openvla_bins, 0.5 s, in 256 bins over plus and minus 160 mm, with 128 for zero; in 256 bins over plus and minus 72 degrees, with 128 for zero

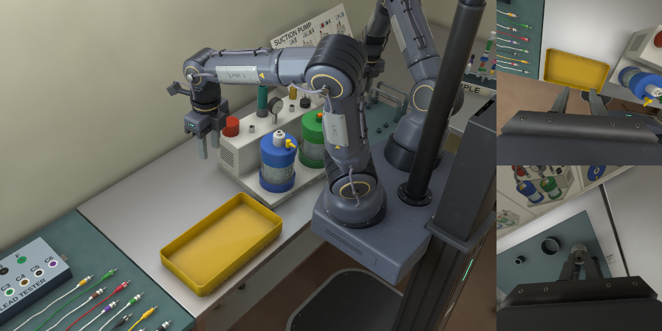R 436 -284 1928, 0 75 66, 90 -29 33, 17. L -94 -41 1245, 1 75 66, 56 -55 62, 39. Base. Camera 1121, 0 -75 -66

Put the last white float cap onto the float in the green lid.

121 79 72 128 118 119 31 128 128 128 128 128 128 89 128 128 128
